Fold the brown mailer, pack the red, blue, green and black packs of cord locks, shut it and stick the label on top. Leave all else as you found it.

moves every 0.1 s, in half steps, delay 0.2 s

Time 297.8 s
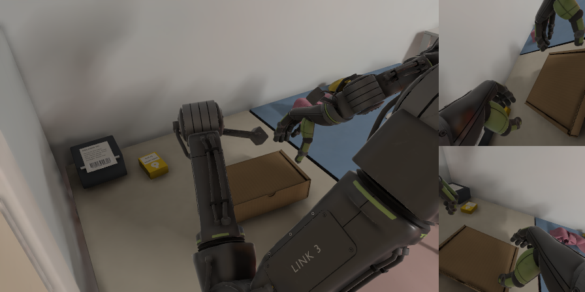C536 R543623417465593487460498592075t515502624i521592625m504592625r487592622l473591608e636577439 L492617400485597518491517402033t515477624i521429625m504429625r488428622l472426609e510603301

L406508474530480501500e523510480
L409508476532480501500e517510488
L411510481532482501500e513510500
L414516499530482501500
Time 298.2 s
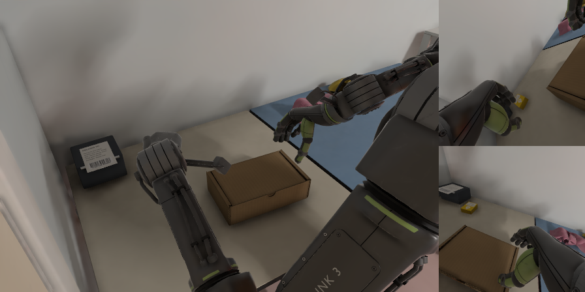C536 R543623417465593487460498592075t515502624i521592625m504592625r487592622l473591608e636577439 L471619396481591537505539408033t515477624i521429625m504429625r488428622l472426609e515605293

L419522516530480501500t500499500r500501500l500502500
L425530536532480501500t500495499i500503499m500501499
L428534545532480503500t500499500i500501500m499500500
L429534549530482503500t500497500i500502500m500501500
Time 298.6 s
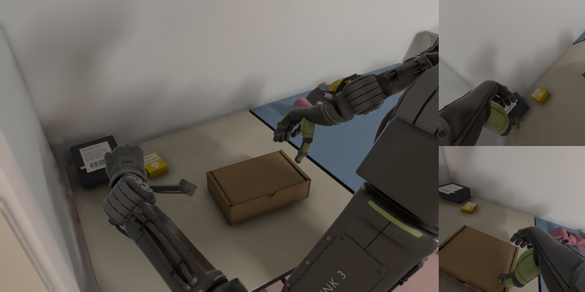C536 R543623416465593487460498592075t515502624i521592625m504592625r487592622l473591608e636577439 L451623396475580554517559421033t515477624i521429625m504429625r488429622l472426609e517607297

L435530547528482502500t501493499i500503500m500502500
L454522539521486502500t500501500i500500501m500501500
L471514528515492502500i500499500
L488504514509496501500i500498500
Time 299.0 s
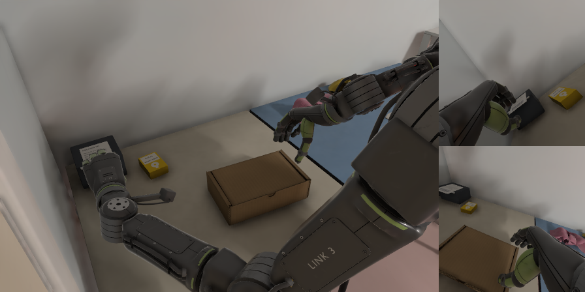C536 R543623417465593487460498592075t515502624i521592625m504592625r487592622l473591608e636577439 L435630406466567566527575439027t515473624i521432625m504430625r488429622l472428609e518610318

hold
hold
hold
hold
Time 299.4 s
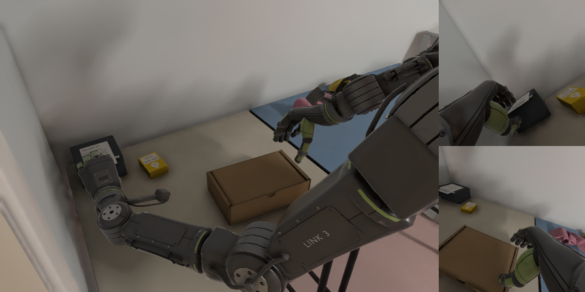C536 R543623417465593487460498592075t515502624i521592625m504592625r487592622l473591608e636577439 L431632410463561570529579446030t515475624i521430625m504430625r488429622l472428609e517608328

hold
L502496501
L503494503
hold
hold
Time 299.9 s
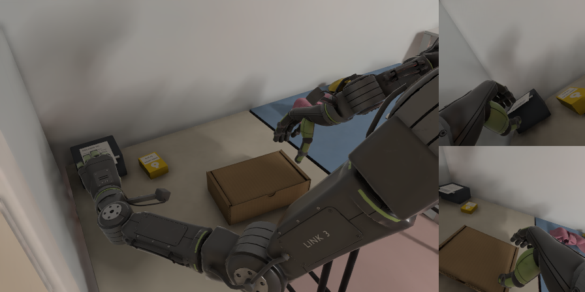C536 R543623417465593487460498592075t515502624i521592625m504592625r487592622l473591608e636577439 L431632410463561570529579446030t515476624i521430625m504430625r488429622l472428609e518608328

hold
L498500507
L495502516
L488504529
L483504534500498500500
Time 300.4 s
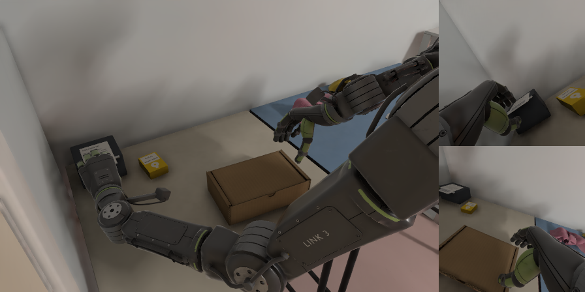C536 R543623417465593487460498592075t515502624i521592625m504592625r487592622l473591608e636577439 L430632411463561570529579446030t515476624i521430625m504430625r488429622l472428609e517608329

L484502530
L492502521
hold
L502496501
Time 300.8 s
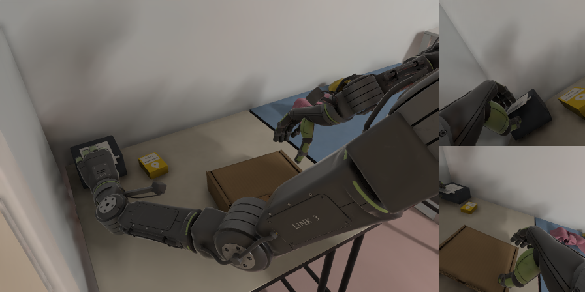C536 R543623417465593487460498592075t515502624i521592625m504592625r487592622l473591608e636577439 L427634418462561569530579446030t515476624i521430625m504430625r488429622l472428609e513602337

hold
Lt500496500i500505500m500504500r500506500l500505500
hold
Lt500496500i500505500m500504500r500506500l500505500
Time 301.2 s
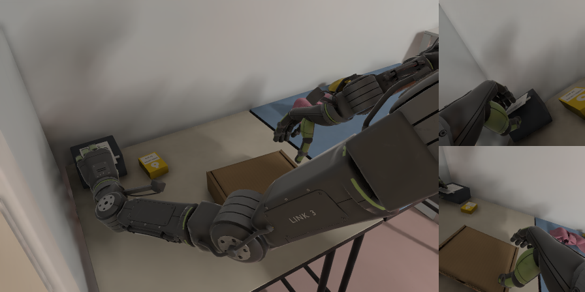C536 R543623417465593487460498592075t515502624i521592625m504592625r487592622l473591608e636577439 L426634419462561569530579446030t515476624i521430625m504431625r488430622l472428609e512601338

Lt500497500i500505500m500504500r500506500l500505500
Lt500497500i500505500m500504500r500506500l500505500
Lt500497500i500505500m500504500r500506500l500505500
Lt500497500i500505500m500504500r500506500l500505500
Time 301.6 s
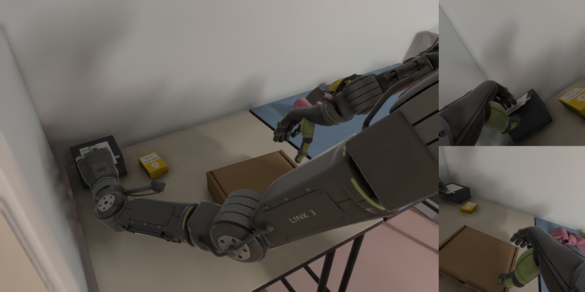C536 R543623417465593487460498592075t515502624i521592625m504592625r487592622l473591608e636577439 L426634419462562569530579446020t515471624i521436625m504435625r488437622l472434609e512601338

Lt500496500i500505500m500504500r500506500l500505500
Lt500496500i500506500m500504500r500506500l500505500
Lt500496500i500501499m500505500l500506500
Lt500496500i500500499m500505500r500501499
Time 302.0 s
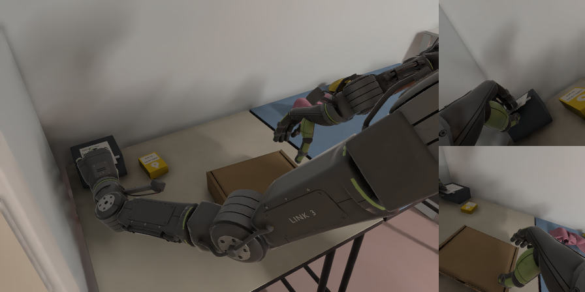C536 R543623417465593487460498592075t515502624i521592625m504592625r487592622l473591608e636577439 L426634419462561569530579446010t515467624i521443626m504441625r488446622l472442609e512601338

Lt500496500m500505500
L502500499t500495500m500500499
Lt500496499i500501500m500502499
Lt501492497i500503499m500503498
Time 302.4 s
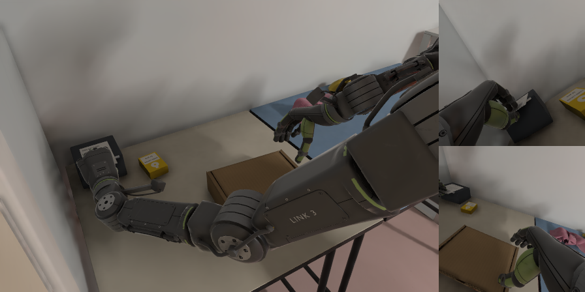C536 R543623417465593487460498592075t515502624i521592625m504592625r487592622l473591608e636577439 L426633419462561569529579446006t515465625i521443625m504444626r488447622l472447609e512601338

hold
Li500503499
hold
Lr500501500
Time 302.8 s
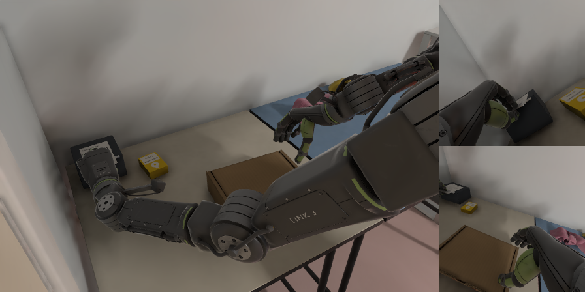C536 R543623417465593487460498592075t515502624i521592625m504592625r487592622l473591608e636577439 L426633419462561569529579446004t515462624i521444625m504443625r488447621l472447609e512601338

Lt500494498i500503499m501504499
hold
hold
L502494501
L501486504
